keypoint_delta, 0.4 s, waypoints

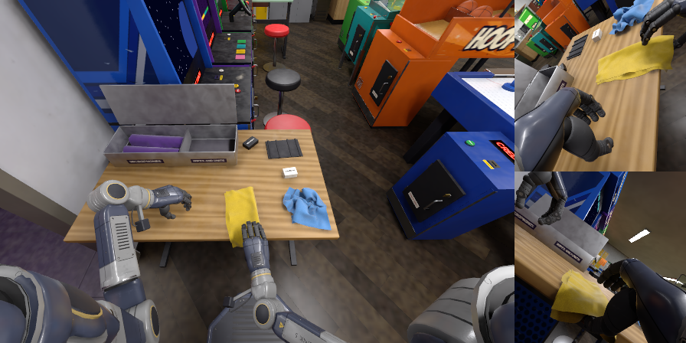R -34 685 246, -17 65 74, -14 -76 63, 60, tips 15 10 125, 21 84 125, 4 84 125, -13 85 122, -28 86 109. L -270 627 312, 0 100 0, -76 0 -65, 37, tips 15 -21 124, 21 -73 126, 4 -73 125, -13 -73 121, -28 -75 109. Base. Head 0 52. Camera 709, 0 79 61, 100 0 0

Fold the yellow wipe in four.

R501503498498490507501508492t500506500i500495500m500495500r500495500l500495500 L500500500504500503497500497t500500500i500500500m501500500l500500500
